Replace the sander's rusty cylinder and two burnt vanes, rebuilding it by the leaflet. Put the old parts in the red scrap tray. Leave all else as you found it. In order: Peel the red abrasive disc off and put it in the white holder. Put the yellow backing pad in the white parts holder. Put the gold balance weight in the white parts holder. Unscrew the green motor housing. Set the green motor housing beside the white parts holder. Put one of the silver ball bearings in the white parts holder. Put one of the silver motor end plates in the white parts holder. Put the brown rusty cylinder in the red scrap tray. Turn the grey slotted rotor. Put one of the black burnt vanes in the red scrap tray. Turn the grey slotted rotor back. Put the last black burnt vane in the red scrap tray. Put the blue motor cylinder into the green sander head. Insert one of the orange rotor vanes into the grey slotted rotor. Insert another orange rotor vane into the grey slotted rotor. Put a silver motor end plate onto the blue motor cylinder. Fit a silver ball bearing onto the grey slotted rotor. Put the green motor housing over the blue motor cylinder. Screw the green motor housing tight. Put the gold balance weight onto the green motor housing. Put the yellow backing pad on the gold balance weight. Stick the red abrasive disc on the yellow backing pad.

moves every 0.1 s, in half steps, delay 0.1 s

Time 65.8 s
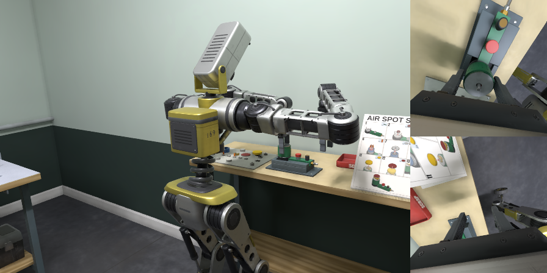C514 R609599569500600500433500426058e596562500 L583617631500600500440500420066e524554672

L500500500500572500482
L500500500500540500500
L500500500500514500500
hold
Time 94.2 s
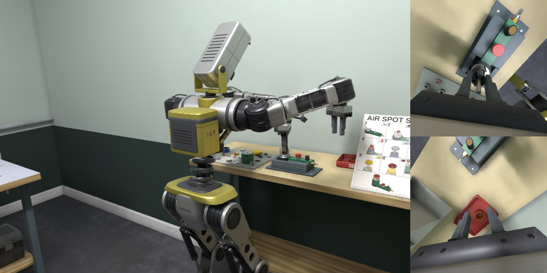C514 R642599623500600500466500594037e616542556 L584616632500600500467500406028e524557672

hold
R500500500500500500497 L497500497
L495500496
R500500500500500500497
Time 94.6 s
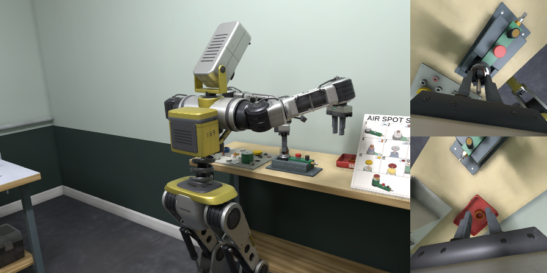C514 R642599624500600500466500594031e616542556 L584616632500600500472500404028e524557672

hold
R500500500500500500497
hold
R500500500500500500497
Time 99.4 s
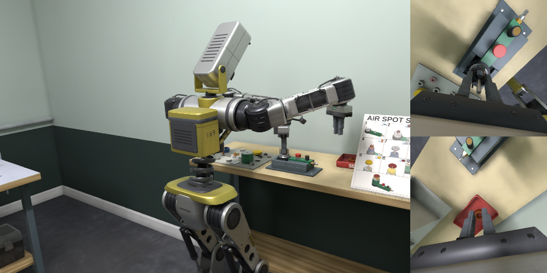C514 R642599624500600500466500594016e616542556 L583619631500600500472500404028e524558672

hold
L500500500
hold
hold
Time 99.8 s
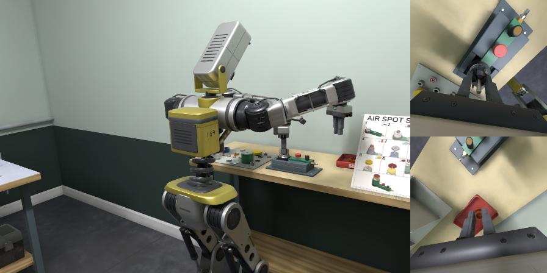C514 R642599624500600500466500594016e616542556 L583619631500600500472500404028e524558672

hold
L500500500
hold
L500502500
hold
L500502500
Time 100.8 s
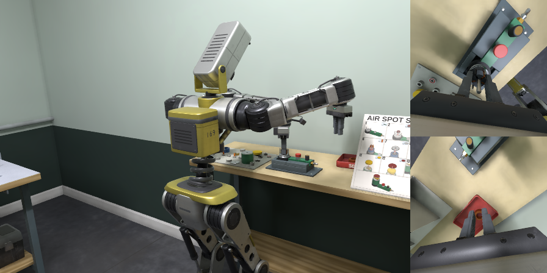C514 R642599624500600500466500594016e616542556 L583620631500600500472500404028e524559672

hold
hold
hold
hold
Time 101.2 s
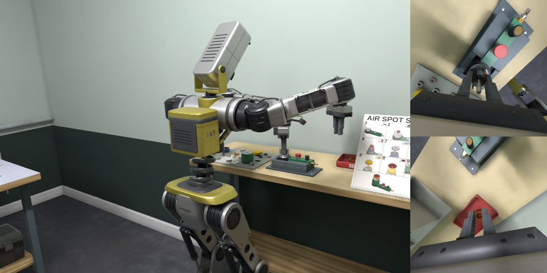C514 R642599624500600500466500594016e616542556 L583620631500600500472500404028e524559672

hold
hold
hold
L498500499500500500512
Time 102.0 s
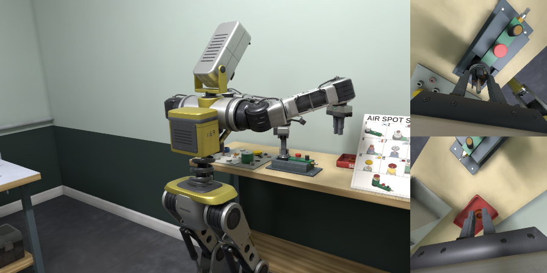C514 R642599624500600500466500594016e616542556 L583619631500600500472500404040e524559673

L500480500
L500458500
L500432500
R497500500500500500497 L493418505
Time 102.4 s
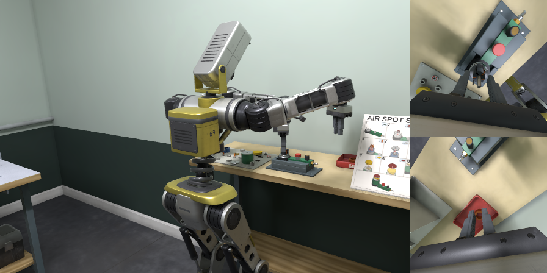C514 R642599624500600500466500594016e616542556 L583615631500600500472500404040e524556673

R482498503 L465432531
R460496508500500500497 L433460557e443474564
R428494516500500500497 L415482573e420482579
R404492520 L409494578
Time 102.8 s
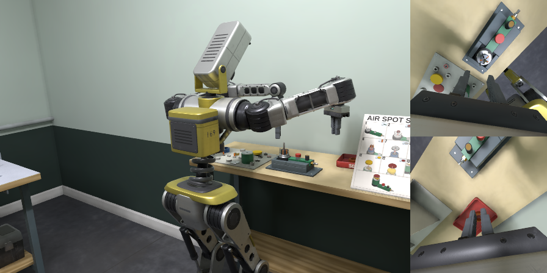C514 R637599624500600500466500594011e616542556 L575601638500600500472500404040e517549680

R391492523 L407498579
R385490525e493478518 L407500579
R379490525 L411500575
R380494524 L420500567
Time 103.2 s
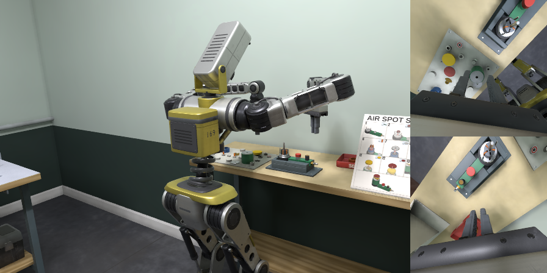C514 R614597629500600500466500594010e615538557 L555599655501600500472500404040e495549696

R397506519 L441500547
R418524516 L463500529
R454552509e497508529 L483502515
R486570504
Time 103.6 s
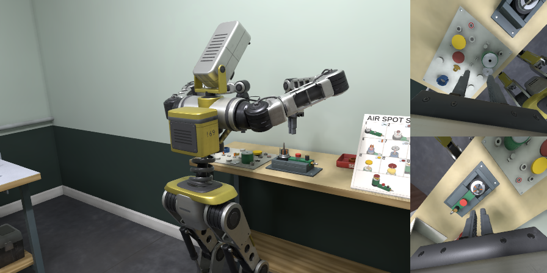C514 R591599633500600500467500594010e613536565 L541599666501600500472500404040e479551702

R500564500
R501546498 L500500500
R500522500
hold
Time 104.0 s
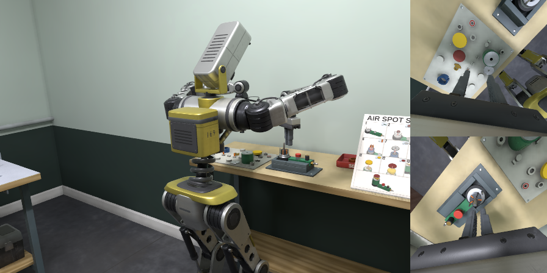C514 R589612634500600500466500594010e614540568 L541599666500600500472500404040e478551702

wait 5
R500502500
R500504497
R500506497
R500508500
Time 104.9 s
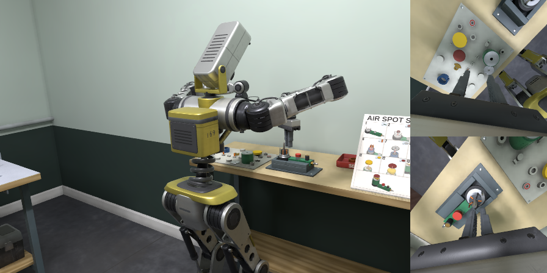C514 R589613633500600500466500594010e614541568 L541599666500600500472500404040e478551702

R500510500
R500512500
R500512500
R500512500
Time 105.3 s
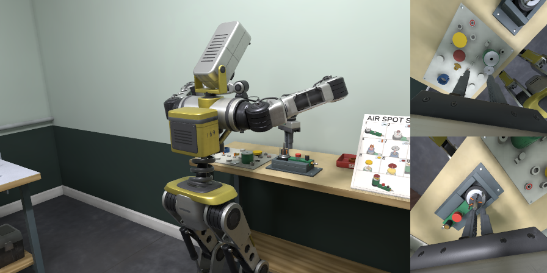C514 R589615633500600500466500594010e614542568 L541599666500600500472500404040e478551702

R500510500
hold
hold
hold
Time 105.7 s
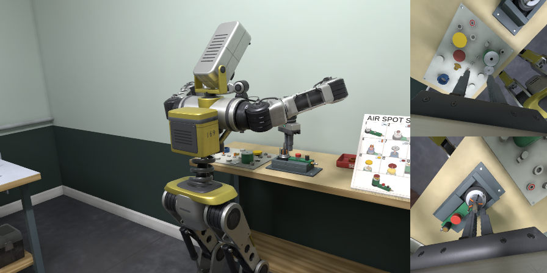C514 R589617633500600500466500594010e614543569 L541599666500600500472500404040e478551702

R500500500500500500497
hold
R500500500500500500497
hold
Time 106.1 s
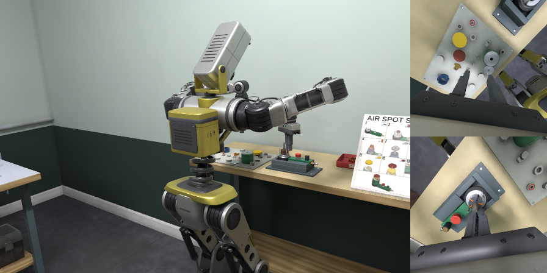C514 R589617633500600500466500594001e614543569 L541599666500600500472500404040e478551702

hold
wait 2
R500500500500500500507
hold
hold
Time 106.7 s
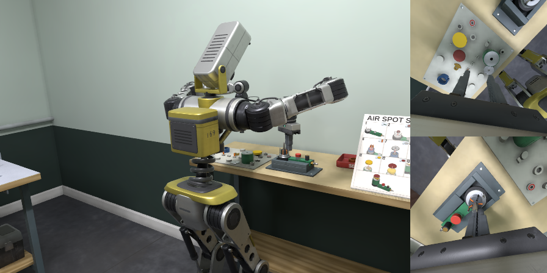C514 R589617633500600500466500594002e614543569 L541599666500600500472500404040e478551702

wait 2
R500482500
R500462500
R498452499
R500448500e493472492
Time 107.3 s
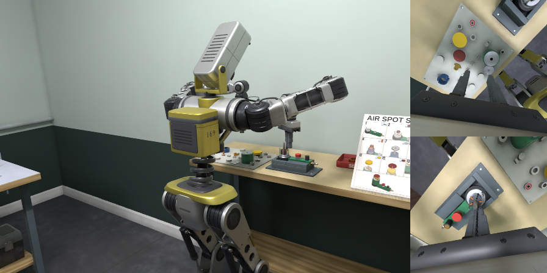C514 R589613633500600500466500594002e614541568 L541599666500600500472500404040e478551702

R500444500e492470494
R506446499e493476492 L501500498500500500506
R524462496 L514498489
R546480494 L531498474e541490487
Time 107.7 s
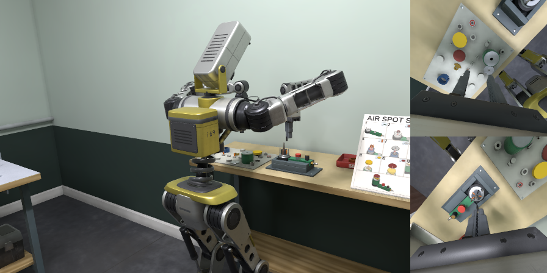C514 R589601633500600500466500594002e613536566 L541599666500600500472500404044e478551702

R574504488 L555496454e567488477
R598524484 L573494438e587488465
R609532483 L585494427e599486451
R613534484 L589494422
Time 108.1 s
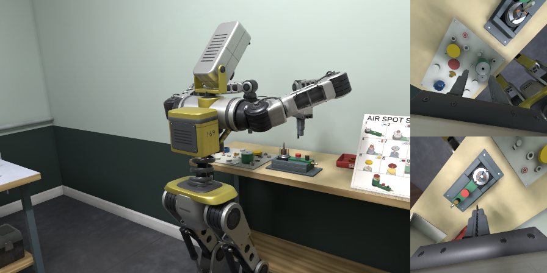C514 R605601631499600500466500594002e614538560 L552598657500600500472500404046e493549697

R613532484 L591492422
R615534482 L591494422
R613534484 L586500426
R609534483e503522518 L574512437
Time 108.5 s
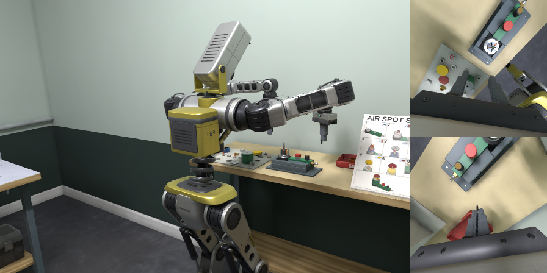C514 R630608628499600500466500594002e616545558 L572597640499600500472500404046e514547682

R591540486e501520521 L546542463
R566548492 L516568487
R535546498 L502564501
R512536502 L500544503e499516504
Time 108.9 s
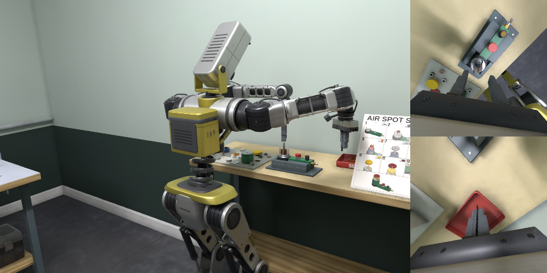C514 R651617624499600500467500594002e617551562 L583605631499600500472500404046e524552672

R502520501 L500520500
hold
R499500502
L500500500
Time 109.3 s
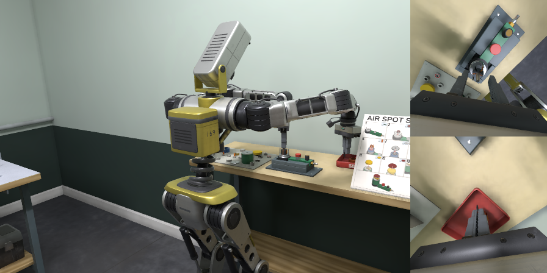C514 R652622624500600500466500594002e617553563 L583611631500600500472500404046e524554672

hold
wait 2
R500512500 L499518502500498500500
R500526500 L499534502
R501536498 L499538502
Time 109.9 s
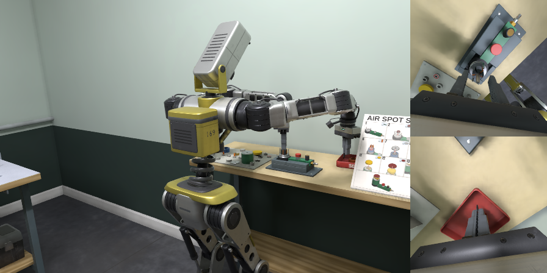C514 R652624624500600500466500594002e617554563 L583614631500600500473500404046e524555672

R501538498 L500532500
R503532500 L500520500
R500524500 L500506500500498500497
R500514500
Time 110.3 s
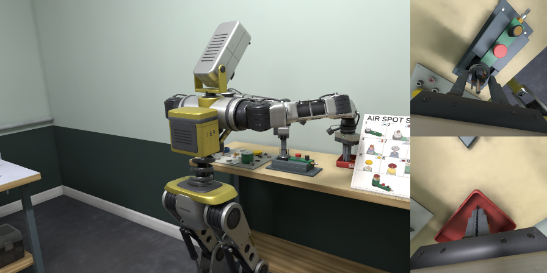C514 R652632624500600500466500594002e617557564 L583620631500600500473500404046e524559672

L500500500500500500497
L500500500500502500497
L500500500500500500497
L500500500500500500497
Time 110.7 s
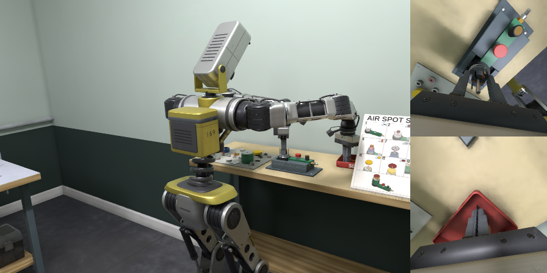C514 R652633624500600500466500594002e617558565 L583620631500600500473500404038e524559672

L500500500500500500497
L500500500500500500497
L500500500500500500497
L500500500500500500497
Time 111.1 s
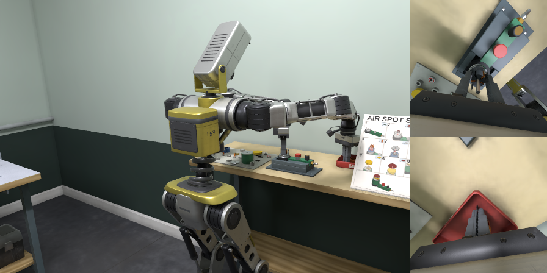C514 R652633624500600500466500594002e617558565 L583620631500600500473500404032e524559672

L500500500500500500497
L500500500500500500497
L500500500500500500497
hold
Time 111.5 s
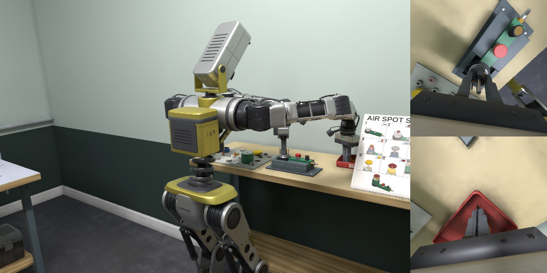C514 R652633624500600500466500594002e617558565 L583620631500600500473500404028e524559672

R500500500500500500510 L500500500500500500497
R500500500500500500507
hold
hold
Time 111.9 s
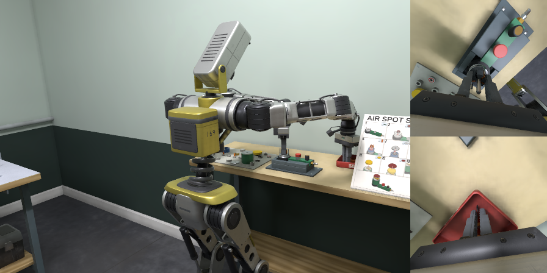C514 R652633624500600500466500594008e617558565 L583620631500600500473500404028e524559672

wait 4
R500496500
R500482500
R500462500 L500500500500502500500
R497436500500496500500 L500500500500518500500
R494414501500488500500e497456487 L500500500500534500500
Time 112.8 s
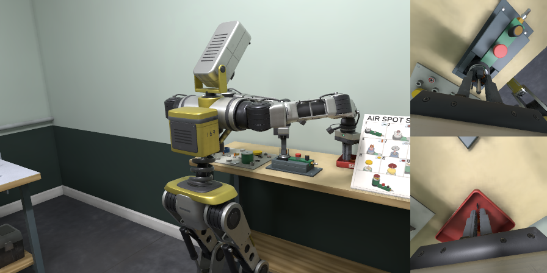C514 R652628624500600500466500594008e617556564 L583620631500600500473500404028e524559672

R481410498500460500500e497452482 L500500500500540500500
R465416495500432500500 L500500500500540500500
R460428496500422500500 L500500500500540500500
R464442497500428500508 L500500500500540500500
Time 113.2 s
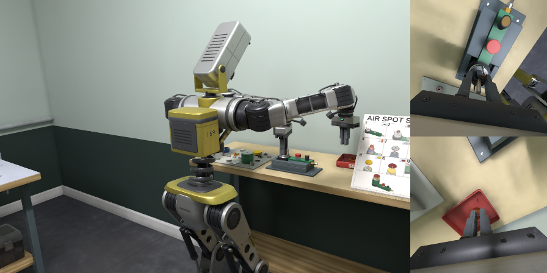C514 R648609624500600500440500580008e617547559 L583620631500600500447500415028e524559672

R473458499499448502500 L500500500500540500500
R483474499499468502500 L500500500500538500500e500494497
R492488501500484500500 L500500500500522500500
L500500500500506500516
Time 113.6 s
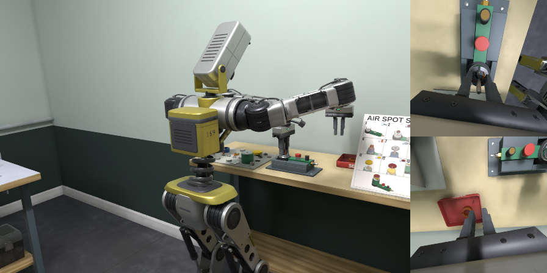C514 R642600623500600500413500549016e616544556 L583620631500600500424500435028e524559672

hold
L500500500500500500500
hold
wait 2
L500500500500496500500
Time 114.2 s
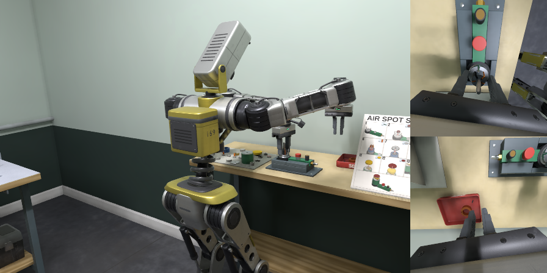C514 R642599623500600500412500547016e616544556 L583620631500600500422500438044e524559672

L500498500500480500500
L500500500500462500500
L500500500500444500500
L500500500500436500500
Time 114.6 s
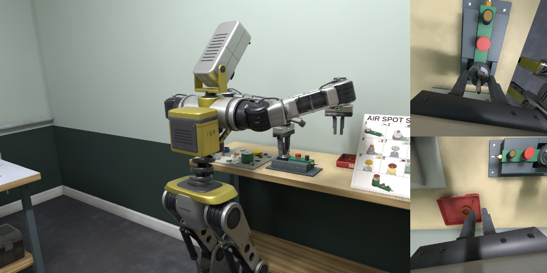C514 R642599623500600500412500547016e616544556 L583620631500600500432500427044e524559672

L500500500500442500500
L500500500500452500500e501496498
L500500500500472500500
L500500500500492500497
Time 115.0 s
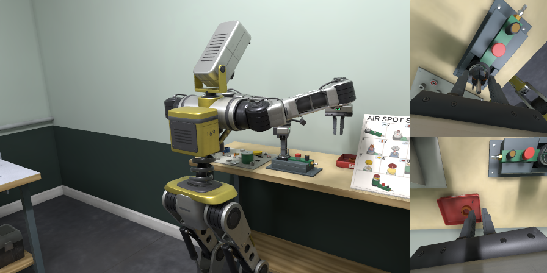C514 R642599623500600500412500547016e616544556 L583620631500600500470500405044e524559672

hold
L500500500500502500497
hold
L500500500500500500497
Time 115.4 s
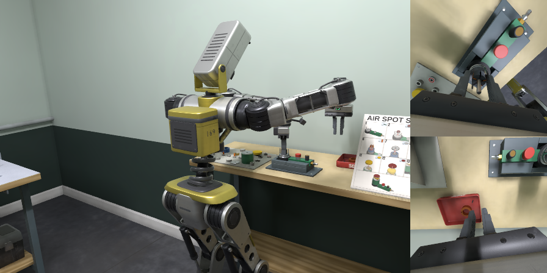C514 R642599623500600500412500547016e616544556 L583620631500600500473500404038e524559672

hold
L500500500500500500497
hold
L500500500500500500497
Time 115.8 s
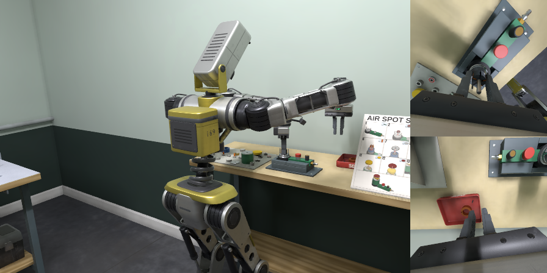C514 R642599623500600500412500547016e616544556 L583620631500600500473500404032e524559672

hold
L500500500500500500497
hold
L500500500500500500497
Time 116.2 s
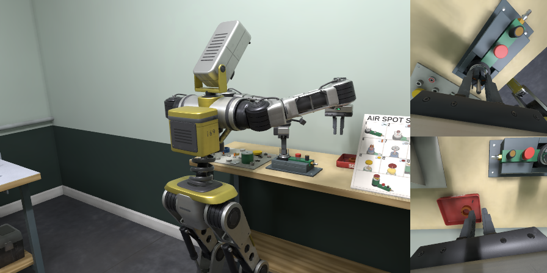C514 R642599623500600500412500547016e616544556 L583620631500600500473500404028e524559672

hold
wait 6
L500500500500504500500
L500500500500522500500
L500500500500540500500
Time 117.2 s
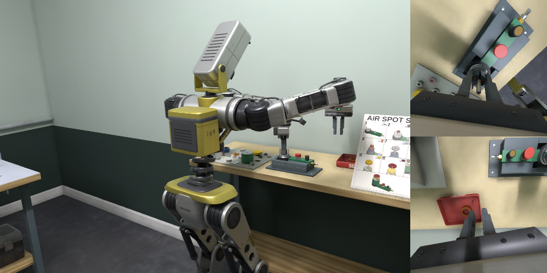C514 R642599623500600500412500547016e616544556 L583620631500600500470500405028e524559672

L500500500500548500500
L500500500500550500500
L500500500500550500500
Re498500499 L500500500500550500500e500494500
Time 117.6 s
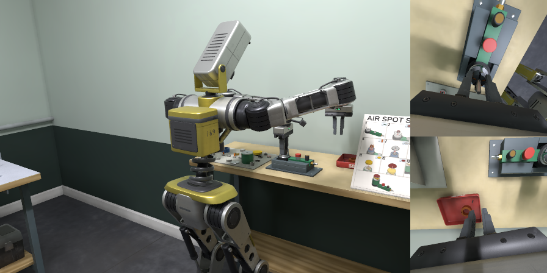C514 R642599623500600500412500547016e616544556 L583620631500600500437500422028e524559672

L500500500500548500500
L501500498500548500500
L501500498500550500500
R500500500 L500500500500550500500
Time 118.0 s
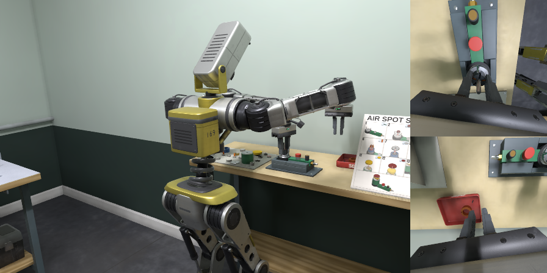C514 R642599623500600500412500547016e616544556 L583620631500600500413500451028e524559672

L498500499500550500500
L500500500500546500500
L500500500500528500500
hold
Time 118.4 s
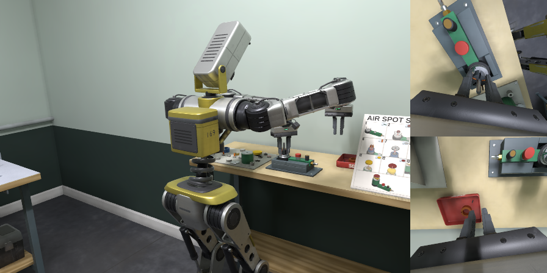C514 R642599623500600500412500547016e616544556 L583620631500600500401500484028e524560672

hold
hold
hold
L500500500500500500513
hold
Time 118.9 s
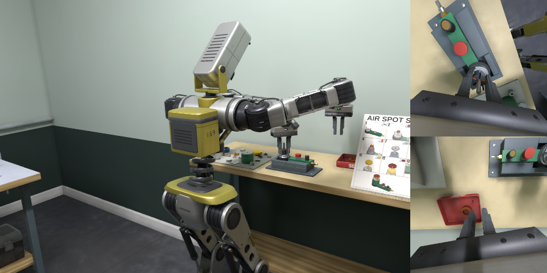C514 R642599623500600500412500547016e616544556 L583620631500600500401500485029e524560672

hold
hold
L500490500
L500470500
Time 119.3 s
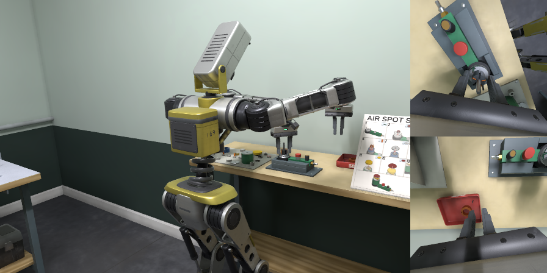C514 R642599623500600500412500547016e616544556 L583619631500600500401500486041e524560672

L499444502e496462502
L499420502
R489498504500498500497 L479420516
R470496509e498488499 L446446544
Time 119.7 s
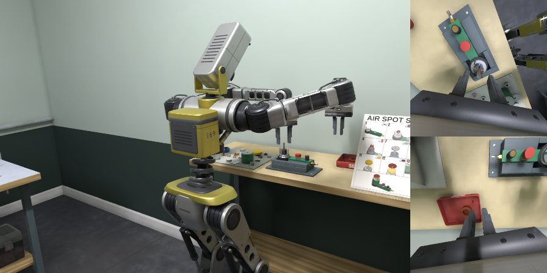C514 R641599623500600500412500547016e616544556 L582605632500600500401500486041e523553672

R441496516500500500497e498484499 L422472568
R411494523500500500500 L411488578
R393494527 L407498579
R382492531500498500500 L405500580
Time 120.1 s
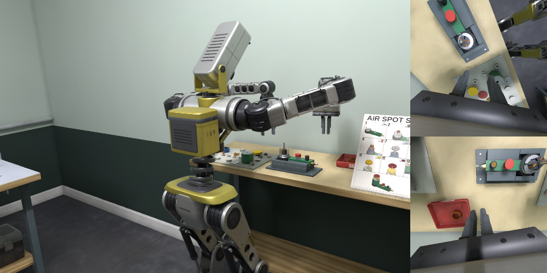C514 R626598627500600500411500546010e616542556 L565600646501600500401501486041e509549687

R377490531e492478532 L409500578
R375490530499498502500e489476542 L416500571
R384498529e487478548 L431500557
R395508528 L453500539
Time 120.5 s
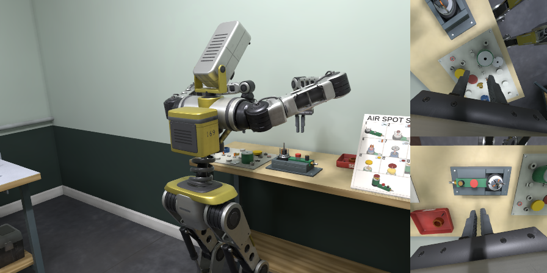C514 R599596634501600500411501545010e614537562 L545599662501600500401501485041e487550700

R425532519 L474500523
R468566508
R494574501502498501500 L499500502
R500558500
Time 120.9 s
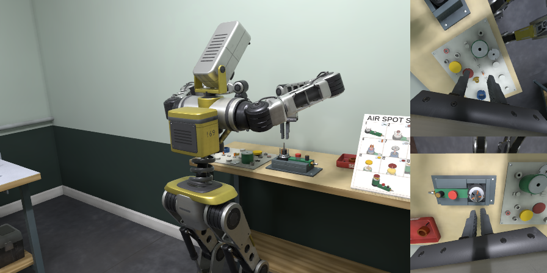C514 R586606637500600499411501545010e612538571 L540599666500600500401500486041e478551702

R500536500
hold
hold
hold
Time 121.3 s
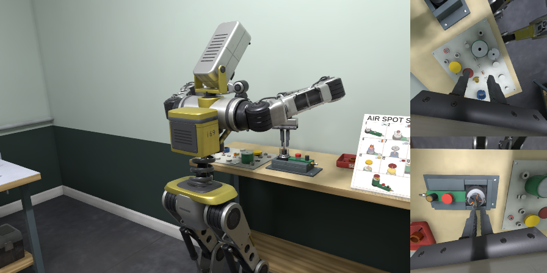C514 R586613637500600500410500544010e613543572 L540599667500600500401500486041e478551702

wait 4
R500502500
R501504498
R500506497
R500508497
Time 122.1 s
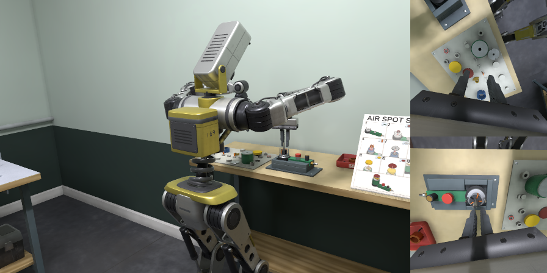C514 R586613637500600500410500544010e614543572 L540599667500600500401500486041e478551702

R500512500
R500512500
R500512500e498500506
R500512500e499496502
